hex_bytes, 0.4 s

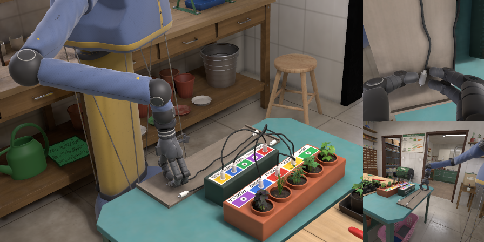R -99 1080 1552, 6 99 -12, 52 -13 -84, 21, tips 0 -23 159, 15 21 160, -15 21 160. Base. Camera 1878, -3 47 88, 100 7 0

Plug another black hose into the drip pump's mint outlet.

82C7E980B8077D09A9DB9800800800800800800800800800800800800
